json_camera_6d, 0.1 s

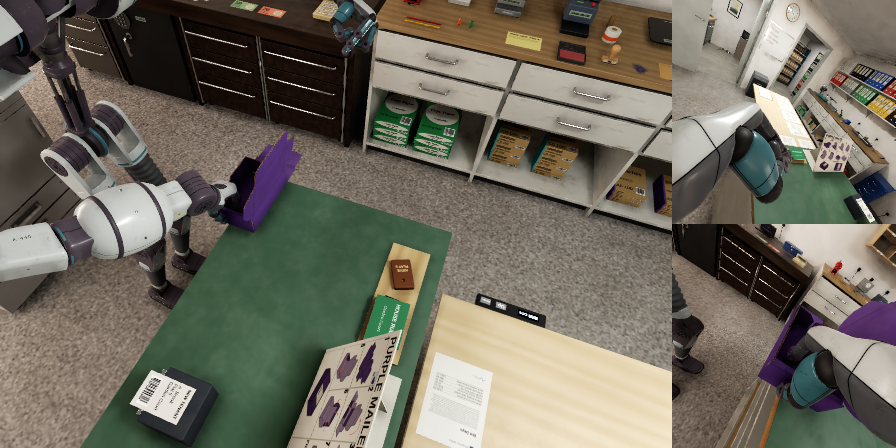R -326 -22 1258, -5 63 78, 36 -71 60, 4, tips 20 48 152, 30 72 153, 6 72 153. L 26 -445 1096, -37 92 -13, -92 -34 18, 0, tips 30 -54 100, 26 -60 154, 8 -55 93. Base. Camera 1879, 3 -59 -81
{"right": {"position": [-0.326, -0.022, 1.258], "rotation": [-0.932, -0.311, 0.188, 0.359, -0.713, 0.603], "gripper": 0.004, "thumb": [0.020, 0.048, 0.152], "index": [0.030, 0.072, 0.153], "middle": [0.006, 0.072, 0.153]}, "left": {"position": [0.026, -0.445, 1.096], "rotation": [-0.124, -0.187, -0.974, -0.922, -0.341, 0.183], "gripper": 0.000, "thumb": [0.030, -0.054, 0.100], "index": [0.026, -0.060, 0.154], "middle": [0.008, -0.055, 0.093]}, "base": [0.000, 0.000, 0.000]}

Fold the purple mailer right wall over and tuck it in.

{"right": {"position": [-0.326, -0.023, 1.258], "rotation": [-0.932, -0.310, 0.188, 0.359, -0.713, 0.603], "gripper": 0.000, "thumb": [0.022, 0.067, 0.145], "index": [0.029, 0.058, 0.147], "middle": [0.006, 0.066, 0.151]}, "left": {"position": [0.024, -0.446, 1.095], "rotation": [-0.126, -0.187, -0.974, -0.924, -0.335, 0.184], "gripper": 0.000, "thumb": [0.029, -0.055, 0.100], "index": [0.025, -0.059, 0.154], "middle": [0.008, -0.054, 0.093]}, "base": [0.000, 0.000, 0.000]}
